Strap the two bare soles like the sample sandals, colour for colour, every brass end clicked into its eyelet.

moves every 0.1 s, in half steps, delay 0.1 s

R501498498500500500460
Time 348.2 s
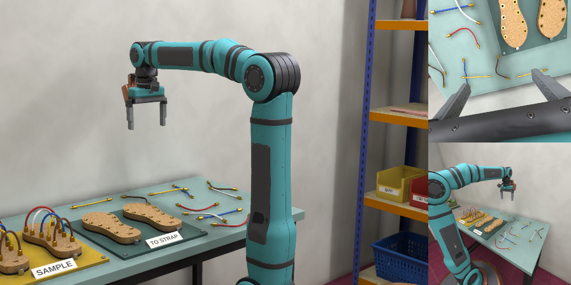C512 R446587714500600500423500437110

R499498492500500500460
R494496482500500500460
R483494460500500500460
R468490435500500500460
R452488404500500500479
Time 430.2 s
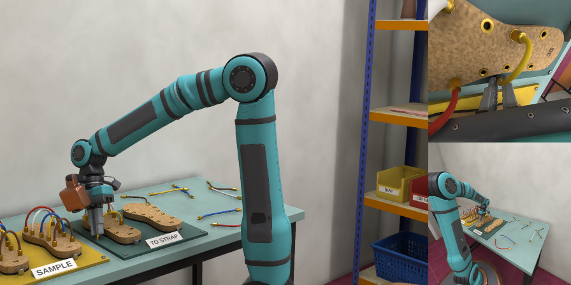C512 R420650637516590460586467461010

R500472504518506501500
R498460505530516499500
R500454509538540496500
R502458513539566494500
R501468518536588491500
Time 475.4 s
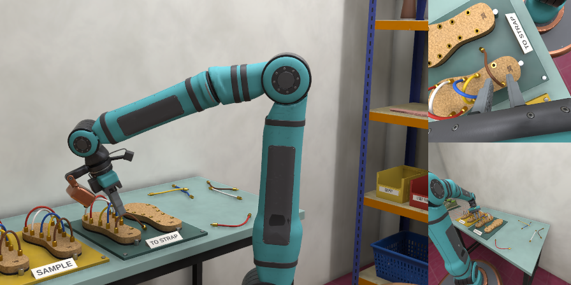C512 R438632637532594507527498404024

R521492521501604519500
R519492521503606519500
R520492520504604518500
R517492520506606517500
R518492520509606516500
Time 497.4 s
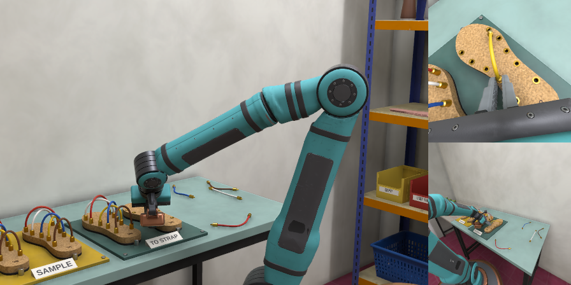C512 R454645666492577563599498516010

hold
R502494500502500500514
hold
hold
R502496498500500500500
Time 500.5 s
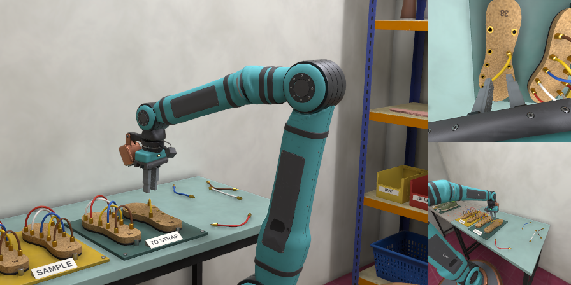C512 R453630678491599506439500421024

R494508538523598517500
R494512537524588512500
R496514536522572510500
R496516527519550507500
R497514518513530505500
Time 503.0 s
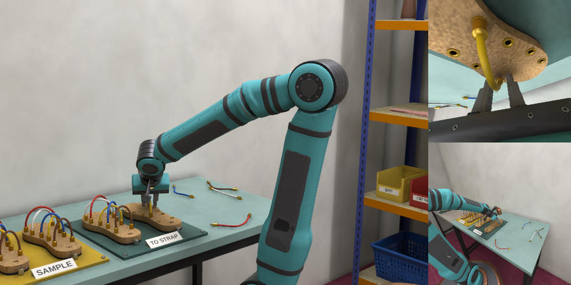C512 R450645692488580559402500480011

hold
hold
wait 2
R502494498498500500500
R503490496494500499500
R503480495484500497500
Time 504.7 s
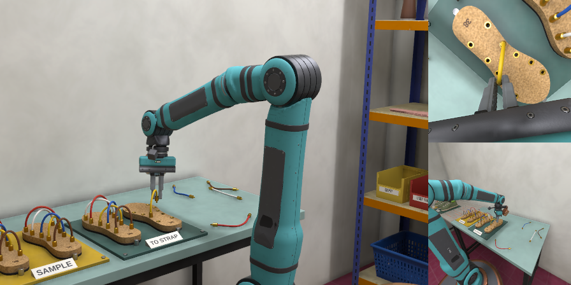C512 R457639682500596471401495484010

R505516495474500496500
R503510496
hold
R502502500498500500500
R502500500
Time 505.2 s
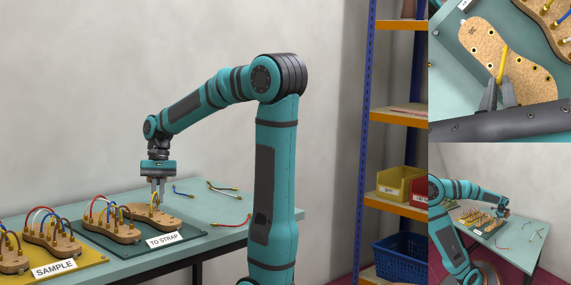C512 R458641682501593464401495484010

hold
hold
R503504496504500501500
R503512496508500501500
R503516496
R501516496
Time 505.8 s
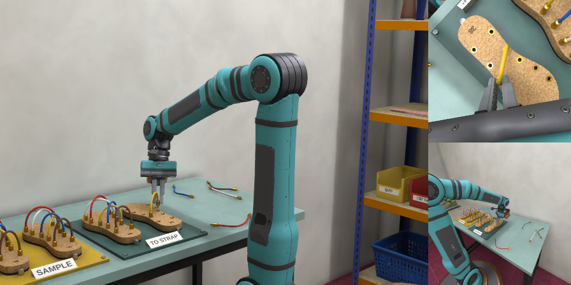C512 R458642682501594466401495484010

R500516498
R500518498
R500520498
R501524496
R501524494
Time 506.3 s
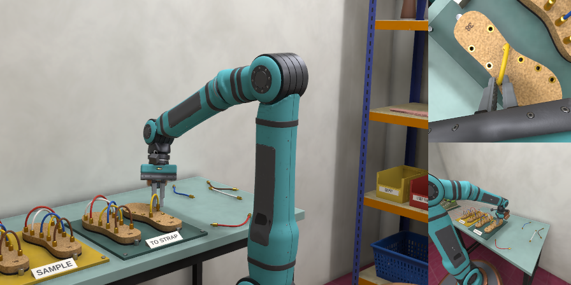C512 R458644682501594466401495484010

R501526494
hold
R503526494
R503528494
hold
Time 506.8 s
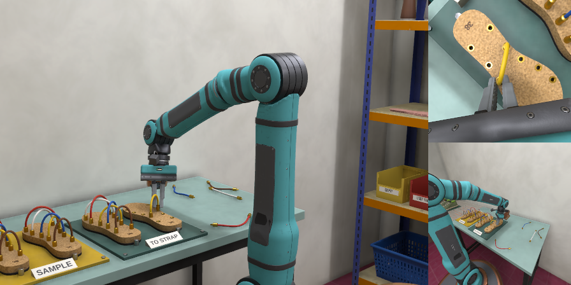C512 R458645682501594466401495484010

R501528494
R501530494
R501530494
R501530494
hold
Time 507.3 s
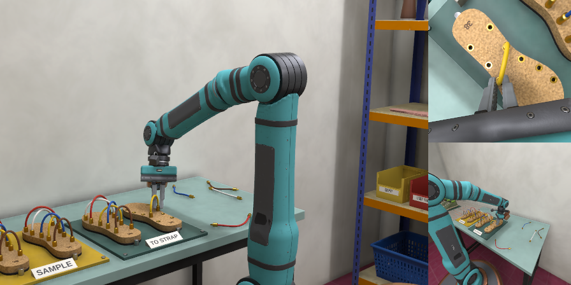C512 R458645682501594466401495484010

hold
R503518494
R503510496
R503502496
R503496496
R503494496
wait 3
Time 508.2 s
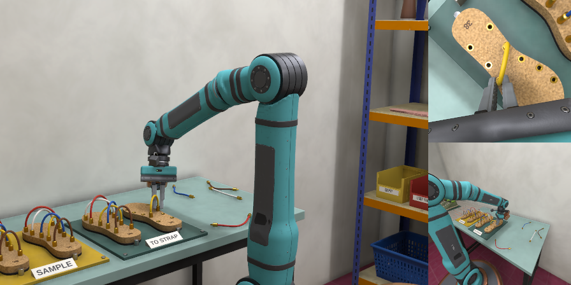C512 R458645682501594467401495484010

R503494496500500500514
hold
hold
R500498500
R500496500
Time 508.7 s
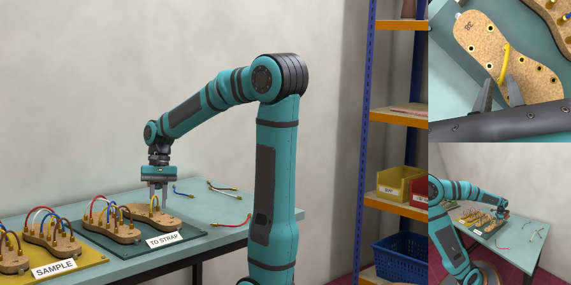C512 R458645682501594467401495484024

R500490502502500500500
R500480510504500501500
R502466523510498502500
R503466555520490503500
R506476598532480505500
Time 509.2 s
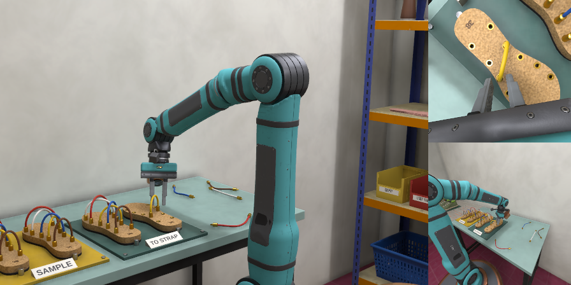C512 R458641685500596471402495483024

R508490638547466510500
R511500664558456516500
R512504676566446523500
R512504680572442529500
R511504681574444536500
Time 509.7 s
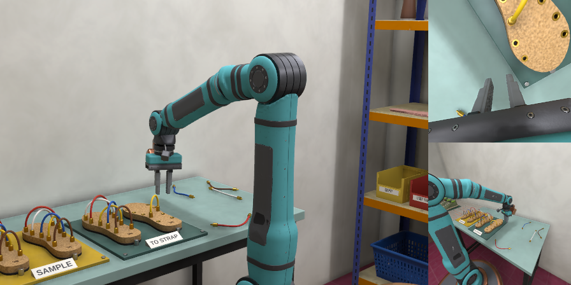C512 R460641717490599508413495452024

R512504681575450542500
R512504676571462545500
R512504669565476544500
R515502656558490539500
R515500644549498535500
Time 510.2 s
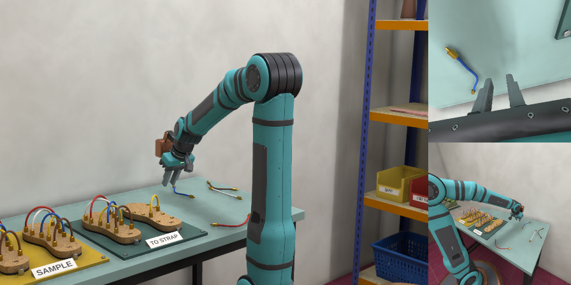C512 R460642746461584538426497433024

R516502628541502529500
R515502617535504524500
R514504606528504520500
R511506589522504515500
R509510568516502512500
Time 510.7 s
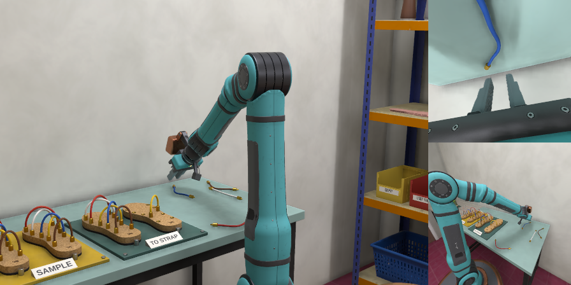C512 R463644769449566556426499433024

R505512542512502508500
R503512521
hold
R500504500
hold
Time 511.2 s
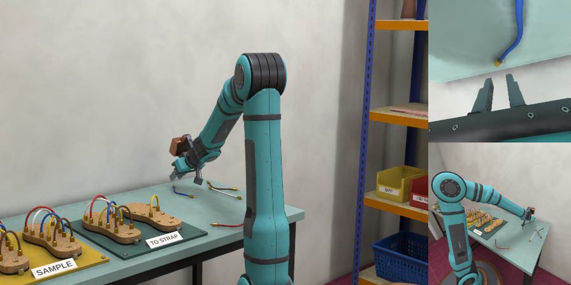C512 R463646773448562559425500434024

hold
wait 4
R498496496
hold
hold
R500498497
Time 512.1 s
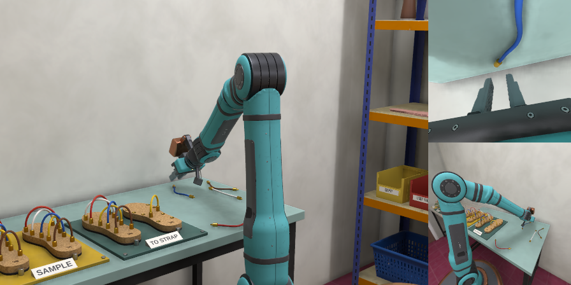C512 R463646773448562559425500434024

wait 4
R501498499499500499500
R499498499496500496500
R499496499491500492500
R499496499487504488500
R500496497484506485500
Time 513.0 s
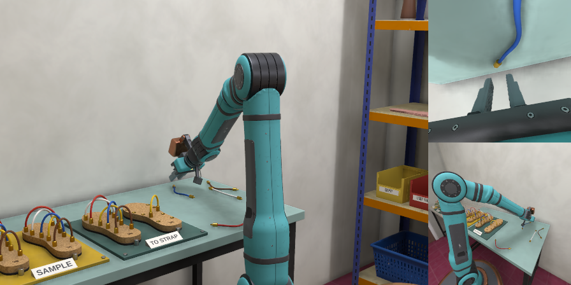C512 R463646773450566556425500434024

R500496497482512484500
R501498496482516484500
R503496497482522484500
R503498497481528485500
R501496496484536488500
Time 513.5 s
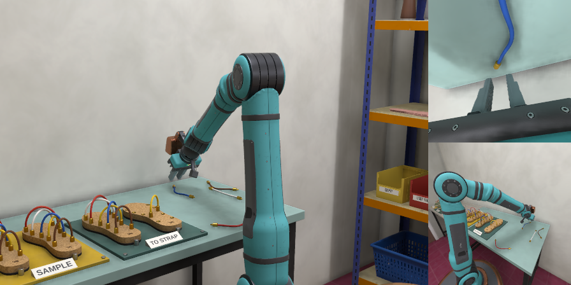C512 R463646772464578552418499443024

R502496497489542492500
R501496496495546497500
R502496497502546501500
R500496496510544503500
R500496496517538505500
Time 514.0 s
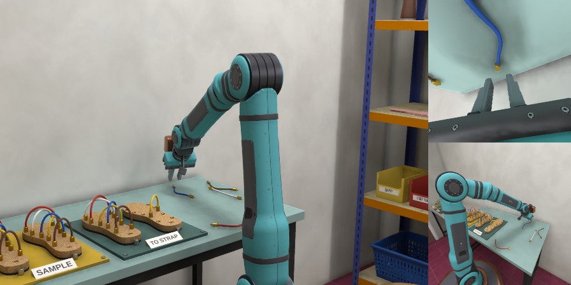C512 R463646772481579558405500469024

R499496496521532506500
R499496496525526506500
R499496498525520506500
R498498498525514506500
R500496498524510504500
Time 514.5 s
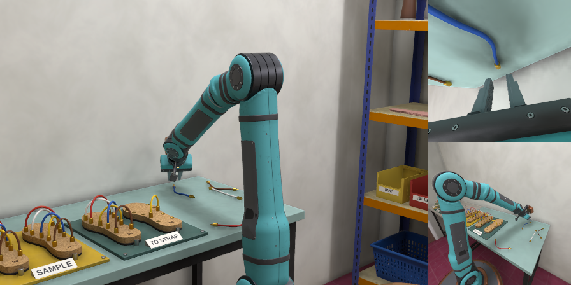C512 R463646772488570571401500483024

R498496498522506504500
R498496498516502503500
R498496498512500502500
hold
hold
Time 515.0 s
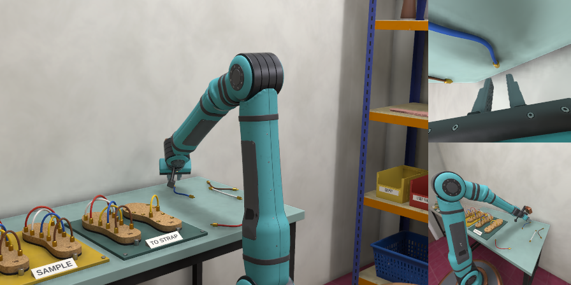C512 R463646771489562578401500485024

hold
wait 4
R502498500
hold
hold
hold
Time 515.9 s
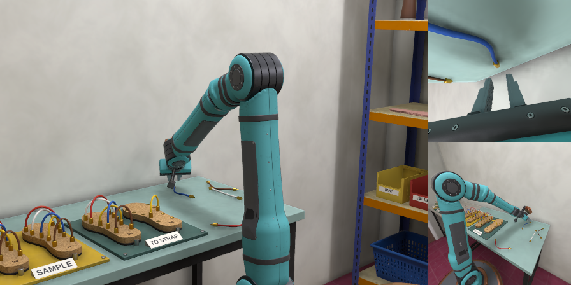C512 R463646772489561578401500485024

R502496498
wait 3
R500504502
R499512504
R499526506500500502500
R499534504
R500534502
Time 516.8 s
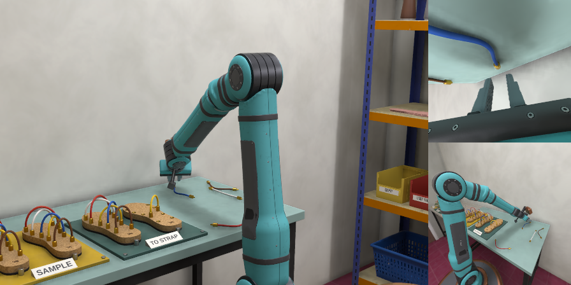C512 R463649772488561578401500485024

R500528500
R500518498
R500512498
hold
hold
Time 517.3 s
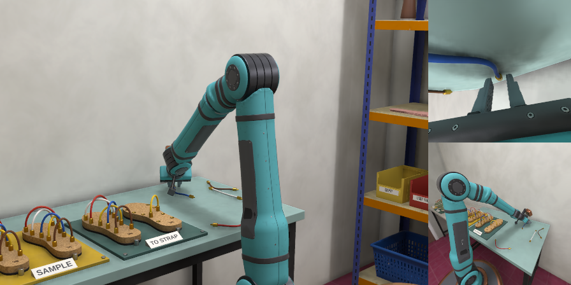C512 R463653773488561578401499485024

hold
hold
R500498498500500500476
hold
hold
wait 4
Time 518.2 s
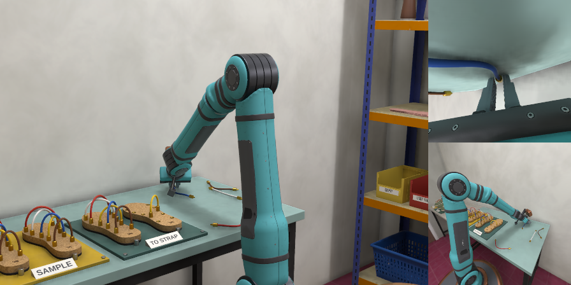C512 R463653773488561578401500485010

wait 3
R500492498
R500484498500502500500
R500470498
R500452498500504500500
R502424498500508500500
